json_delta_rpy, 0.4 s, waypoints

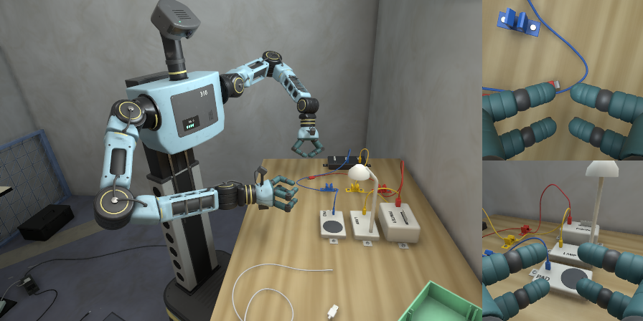R 502 14 148, 72 69 -8, 69 -72 3, 24, tips 19 -20 109, 19 20 109, -19 20 109, -19 -20 109. L 374 324 92, 16 -34 -92, -77 -63 10, 11, tips 19 13 109, 19 -13 109, -19 -13 109, -19 13 109. Base. Camera 860 -629 617, -60 67 -43, 77 62 -11

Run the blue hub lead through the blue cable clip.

{"right": {"position": {"x": -16.8, "y": -146.9, "z": 26.8}, "rotation": {"roll": -3.4, "pitch": 28.1, "yaw": 11.5}, "thumb": {"thumb_x": 0.0, "thumb_y": -0.3, "thumb_z": 0.2}, "index": {"index_x": 0.0, "index_y": 0.7, "index_z": 0.1}, "middle": {"middle_x": 0.0, "middle_y": 0.7, "middle_z": 0.2}, "ring": {"ring_x": 0.0, "ring_y": -0.7, "ring_z": 0.0}}, "left": {"position": {"x": -21.3, "y": -42.5, "z": -55.8}, "rotation": {"roll": 18.8, "pitch": 8.5, "yaw": -19.4}, "grip": 0.10, "thumb": {"thumb_x": 0.0, "thumb_y": 0.2, "thumb_z": 0.1}, "index": {"index_x": 0.0, "index_y": 0.1, "index_z": -0.4}, "middle": {"middle_x": 0.0, "middle_y": 0.3, "middle_z": -0.3}, "ring": {"ring_x": 0.0, "ring_y": 0.4, "ring_z": 0.2}}}
